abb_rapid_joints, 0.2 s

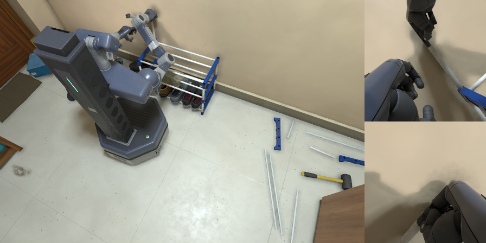R joints -10 74 -44 68 2 -80 53, 671 69 588, 46 8 -88, 89 -6 46, 0, tips 21 44 81, 18 44 123, 6 43 75, -10 40 66, -22 38 59. L joints -9 27 28 113 36 -76 -35, 558 171 511, 58 -28 -76, -69 33 -65, 18, tips 17 -24 106, 17 -70 107, 7 -44 74, -10 -40 66, -22 -39 59. Torso joints 19. Base. Camera -533 -692 1586, 43 21 -88, 36 -93 -5
T_ROB_R: MoveAbsJ [-9.9,74.5,-43.9,67.7,1.5,-80.3,52.6], vmax, fine, tool0;
T_ROB_R: g_MoveTo 0.0;
T_ROB_R: Set_thumb [20.9,44.3,80.5];
T_ROB_R: Set_index [17.8,44.0,123.1];
T_ROB_R: Set_middle [5.9,43.4,74.7];
T_ROB_R: Set_ring [-9.8,39.9,65.9];
T_ROB_R: Set_little [-21.8,38.3,59.4];
T_ROB_L: MoveAbsJ [-9.4,27.4,27.5,113.1,36.5,-76.5,-35.0], vmax, fine, tool0;
T_ROB_L: g_MoveTo 18.0;
T_ROB_L: Set_thumb [16.7,-23.8,106.0];
T_ROB_L: Set_index [17.2,-69.8,107.2];
T_ROB_L: Set_middle [6.6,-43.7,74.5];
T_ROB_L: Set_ring [-9.9,-39.9,66.1];
T_ROB_L: Set_little [-21.7,-39.5,59.3];
Set_torso [19.3];
Set_base [0.0,0.0,0.0];

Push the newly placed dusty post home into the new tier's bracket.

T_ROB_R: MoveAbsJ [-9.9,73.6,-44.2,67.0,1.8,-80.3,52.6], vmax, fine, tool0;
T_ROB_R: Set_thumb [21.6,44.4,80.4];
T_ROB_R: Set_index [19.7,34.8,118.1];
T_ROB_R: Set_ring [-9.8,39.5,66.6];
T_ROB_R: Set_little [-22.1,38.5,59.9];
T_ROB_L: MoveAbsJ [-9.4,27.5,27.5,112.9,36.4,-76.4,-35.0], vmax, fine, tool0;
T_ROB_L: g_MoveTo 18.2;
T_ROB_L: Set_thumb [16.6,-23.3,106.0];
T_ROB_L: Set_index [17.2,-69.2,106.9];
T_ROB_L: Set_middle [6.6,-43.7,74.6];
T_ROB_L: Set_ring [-9.9,-39.9,65.7];
T_ROB_L: Set_little [-21.4,-39.5,58.9];
